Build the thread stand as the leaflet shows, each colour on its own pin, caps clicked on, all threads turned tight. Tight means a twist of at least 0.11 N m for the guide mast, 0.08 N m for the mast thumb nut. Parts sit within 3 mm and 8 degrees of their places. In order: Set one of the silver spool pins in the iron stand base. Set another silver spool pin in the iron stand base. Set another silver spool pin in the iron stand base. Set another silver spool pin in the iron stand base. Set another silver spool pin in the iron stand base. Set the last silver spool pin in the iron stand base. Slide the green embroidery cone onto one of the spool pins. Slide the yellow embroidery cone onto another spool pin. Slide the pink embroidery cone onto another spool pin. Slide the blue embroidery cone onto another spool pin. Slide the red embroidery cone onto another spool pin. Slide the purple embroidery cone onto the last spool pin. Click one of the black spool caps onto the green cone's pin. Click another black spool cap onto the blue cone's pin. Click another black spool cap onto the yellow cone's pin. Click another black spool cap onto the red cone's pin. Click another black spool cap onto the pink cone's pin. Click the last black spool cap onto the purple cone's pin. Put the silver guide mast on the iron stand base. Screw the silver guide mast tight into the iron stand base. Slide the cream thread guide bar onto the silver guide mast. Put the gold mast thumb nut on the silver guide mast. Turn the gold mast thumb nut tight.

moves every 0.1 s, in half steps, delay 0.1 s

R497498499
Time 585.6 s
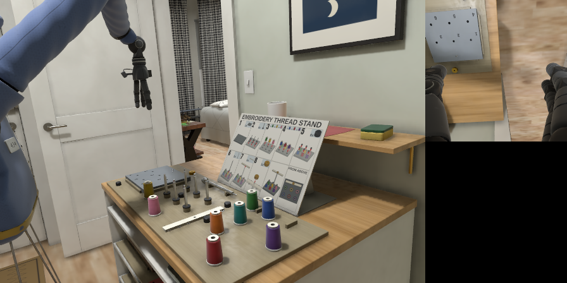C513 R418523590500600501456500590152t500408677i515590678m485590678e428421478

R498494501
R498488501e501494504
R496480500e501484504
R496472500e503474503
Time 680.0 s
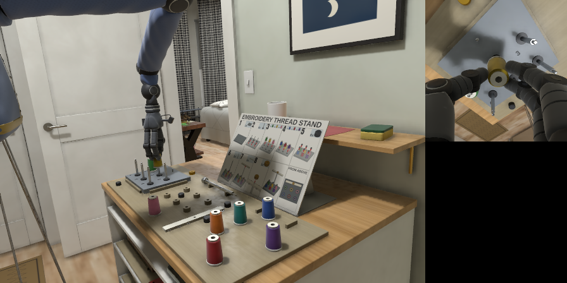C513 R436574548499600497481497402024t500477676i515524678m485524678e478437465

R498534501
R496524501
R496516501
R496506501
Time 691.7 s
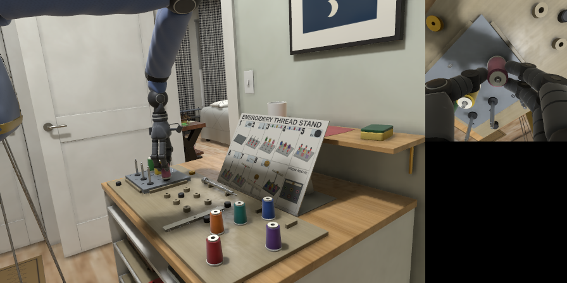C513 R446580532500600500481500402024t500476676i515523678m485523678e484442446

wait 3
R498500501t500506499i500495499m500495499
Rt500499500i500499500m500499500
Rt500498500i500502500m500502500
Rt500497500i500503500m500503500
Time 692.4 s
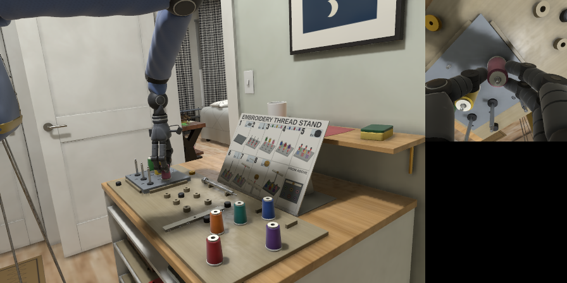C513 R446581532500600500481500402025t500476676i515523678m485523678e484443446

Rt500497500i500504500m500504500
Rt500492500i500509500m500509500
hold
hold
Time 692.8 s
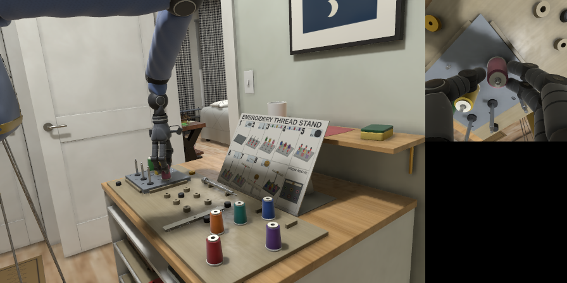C513 R446582532500600500481500402034t500471676i515527678m485528678e484443446

hold
Rt500499500
R498484501
R498462501
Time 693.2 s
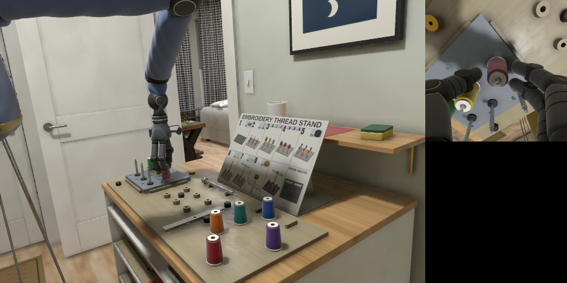C513 R446581532500600500481500402045t500466676i515533678m485533678e484443446

R507444491
R522436474
R544446455
R564466438
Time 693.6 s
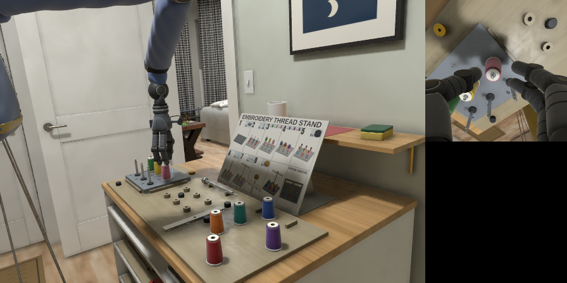C513 R450570529500600500481500402045t500466676i515533678m485533678e485437441

R575486428e510482412
R576494425e508486411
R576498425e505492410
R576498425e502496413
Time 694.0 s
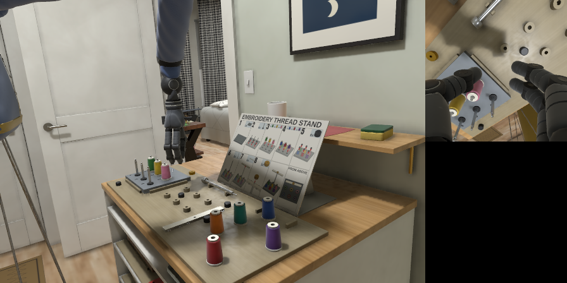C513 R465568514500600500481500402045t500466676i515533678m485533678e487432423

R576496425e499494416
R575498423e497496417
R575498423e496500418
R578496424e493498423
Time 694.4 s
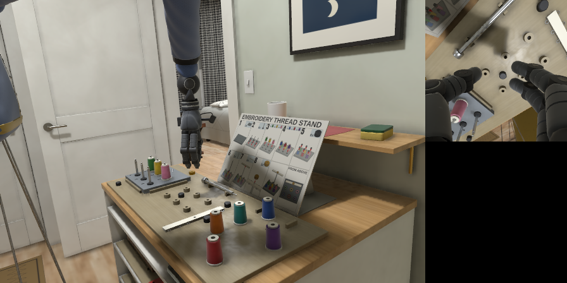C513 R482568498500600500481500402045t500466676i515533678m485533678e487430405

R578498424e492500430
R576498425e490496431
R574496426
R574496426
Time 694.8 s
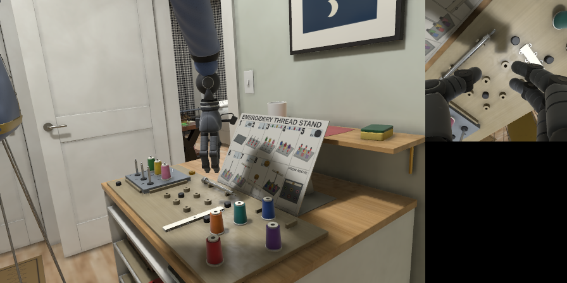C513 R499568482500600500481500402045t500466676i515533678m485533678e485429389

R578496424
R578498424
R576500425e489502457
R576502425
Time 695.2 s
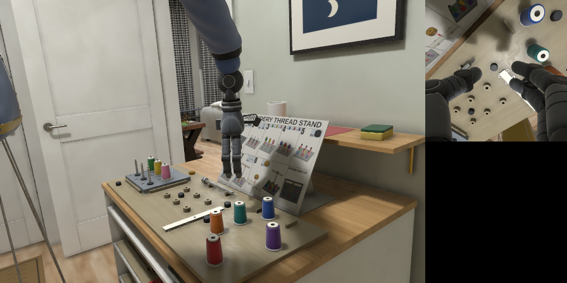C513 R515568465499600500481500402045t500466676i515533678m485533678e483429377

R575506428e491534454
R571516429
R556528441
R534536467
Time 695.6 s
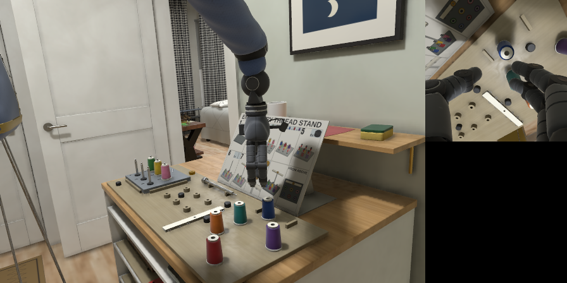C513 R531571450499600500481500402045t500466676i515533678m485533678e481434369

R514530486
R503514497
hold
hold
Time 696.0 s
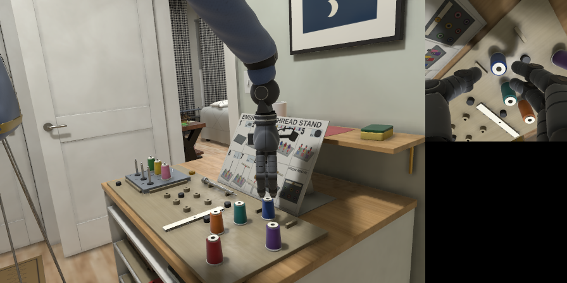C513 R535576447500600499481499402045t500466676i515533678m485533678e481437368

hold
R496496501
hold
R497494503
hold
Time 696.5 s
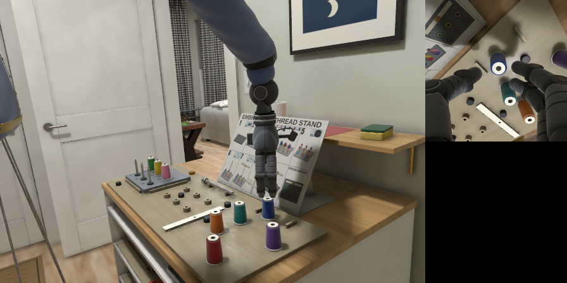C513 R534576447500600499481499402045t500466676i515533678m485533678e481437368

hold
hold
R497510497e499520496
R496524495e500528496
R495536493e503530501
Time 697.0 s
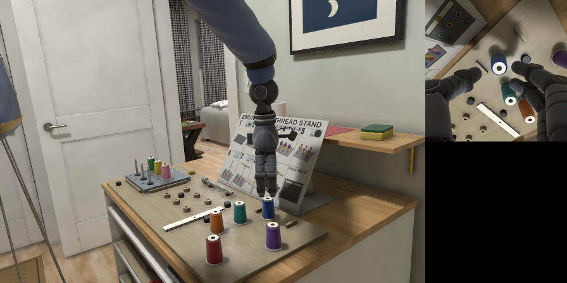C513 R534577447500600500481500402045t500466676i515533678m485533678e481438368

R497536499e506524509
R494538500500500500500e505524513
R497524503e504520509
Re502514506
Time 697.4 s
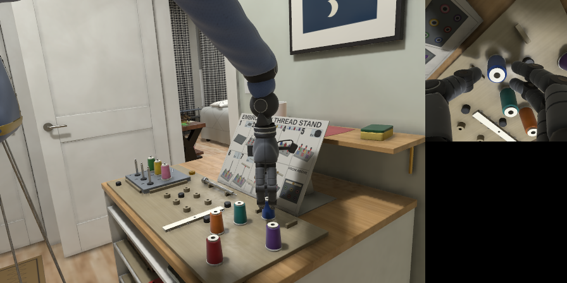C513 R534585446500600500481500402045t500466676i515533678m485533678e481443369

R498500501
hold
hold
hold
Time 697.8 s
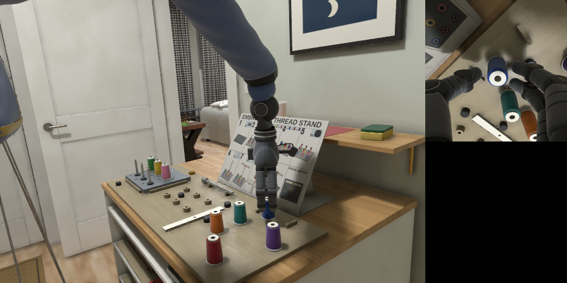C513 R534587446500600500481500402045t500466676i515533678m485533678e481444369

hold
hold
hold
R497496499
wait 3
Rt500507500i500492500m500492500
Rt500511500i500488500m500488500
Rt500507500i500493500m500493500
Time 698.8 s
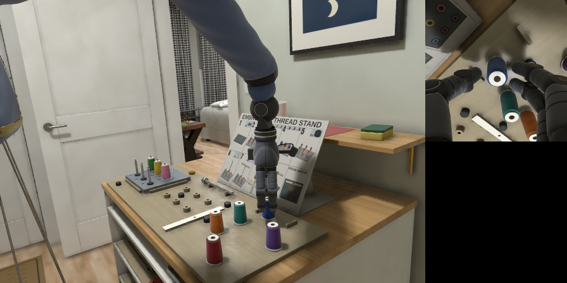C513 R534587446500600500481500402043t500467676i515532678m485533678e481444369

Rt500505499i500495499m500496499
Rt500512496i500490497m500491497
Rt500513496
R498486501t500509497i500492497m500493498
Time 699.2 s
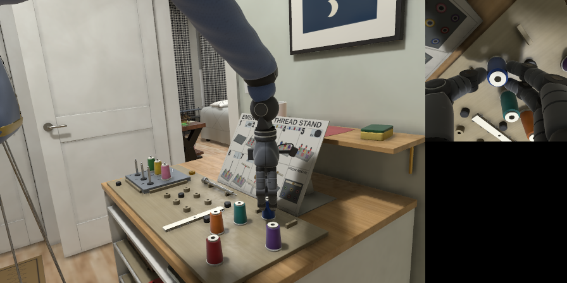C513 R534587446500600500481500402026t500475676i515524678m485524677e481444369

R497466503t500510497i500491497m500493498
R487442511t500512496i500490497m500491498
R472422522t500511496
R455418537t500513495i500488496m500490497
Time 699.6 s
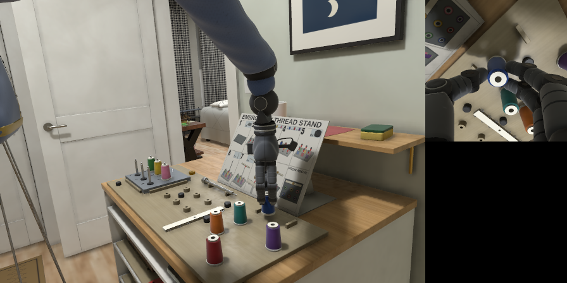C513 R533581447500600500481500402024t500476676i515524677m485523677e481441368

R439428552t500514495i500487496m500489496e500468506
R427442561t500516494i500486496m500488496e504470522
R422452569
R418462571
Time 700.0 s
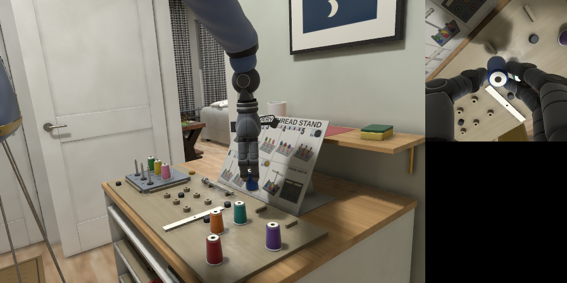C513 R522567456501600500481500402024t500476675i515523677m485522677e480433368

R416468572
R414474571t500515495i500487496
R414476571e512492547
R413480573i500488496m500489497e513494555
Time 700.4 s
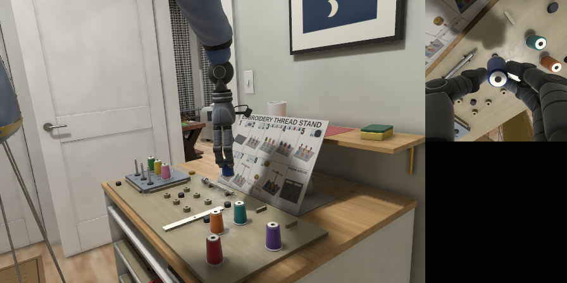C513 R505560471501600500481500402024t500476675i515523678m485522677e482431375

R413482573t500514495e513496559
R413486573e513500559
R415486572e512500562
R415490572e511504571
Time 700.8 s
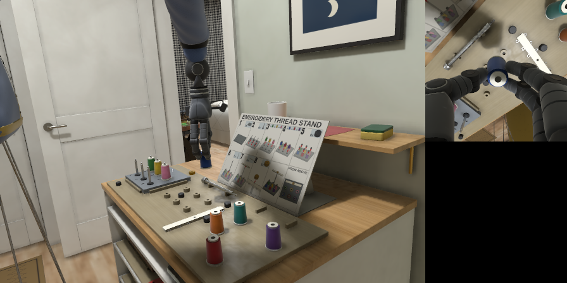C513 R488557486501600500481500402024t500476676i515523678m485522677e485428387

R415490572e509502576
R415490572t500513496i500489497m500490497e508502574
R413492573e506504580
R413494573e503506585
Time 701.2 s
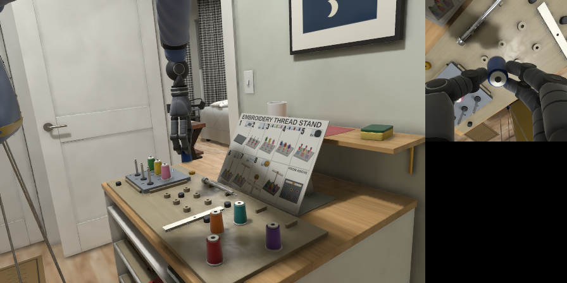C513 R470555501501600500481500402024t500476676i515523678m485522677e486428403

R413496573t500512496m500491497e500508588
R415496572t500507498i500493498m500494498e498510587
R413496573m500495498e494512593
R413496573i500494498e490510594
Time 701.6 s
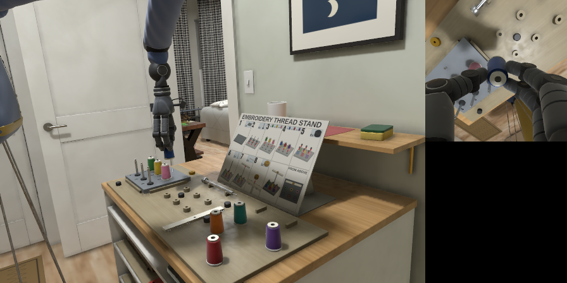C513 R453555516500600500481500402024t500476676i515523678m485522677e486429423

R412498571e487510593
R412498571e478486601
R415496572e469468607
R413496575500500500500t500508497i500493498e466480606
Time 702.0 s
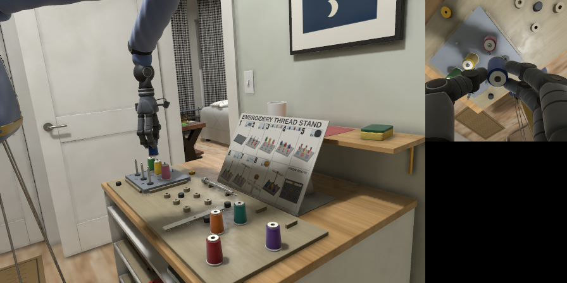C513 R435555531500600500481500402025t500476676i515523678m485523677e483428445

R415498572t500509496i500492497m500493498e466502599
R416502570t500510496e466512593
R418506569t500511496i500490497m500491498
R432514557t500513496i500489497m500490497
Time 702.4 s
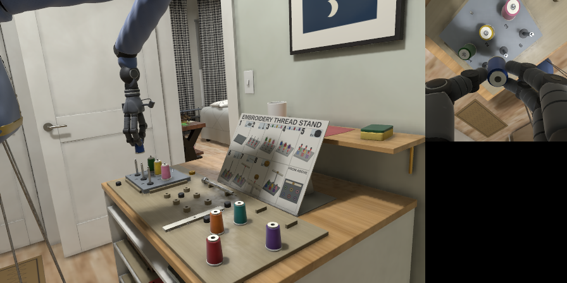C513 R417555546500600500481500402024t500476676i515523678m485523677e475426467

R456528537
R479528517t500514495i500488496m500489496
R491516506
hold
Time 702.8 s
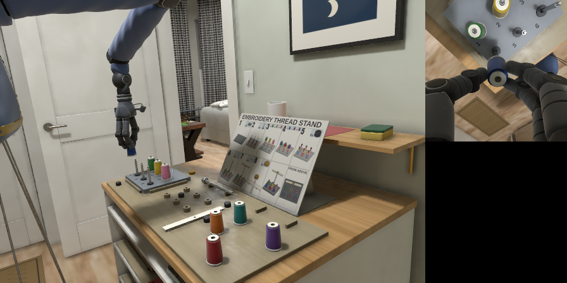C513 R407560555500600499481499402024t500476676i515523678m485522677e470431479

Rt500509497i500492498m500494498
hold
R500498500i500493498
R504500499
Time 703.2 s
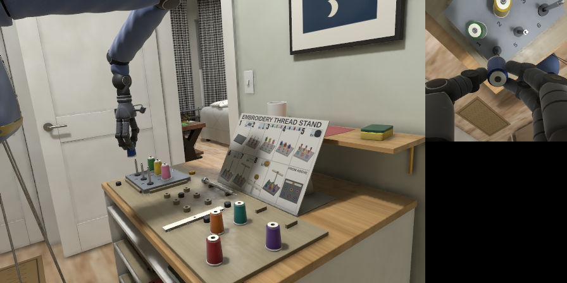C513 R407560555500600500481500402024t500476676i515523678m485523677e470431479

R507502497
R508502499498500501500
R508502499
R508502499
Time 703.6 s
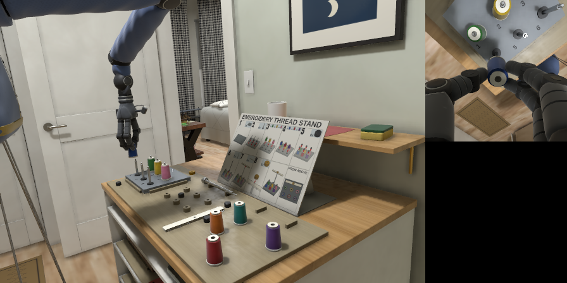C513 R409561554500600500481500402024t500476676i515523678m485523677e471432478

R504506499
R500508500
R498510501
R498510501
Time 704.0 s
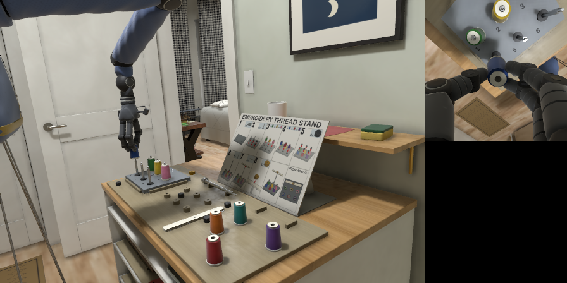C513 R411563554499600499481499402024t500476676i515523678m485523677e471433477

R496510500
R496510500
R498510501
R498510501
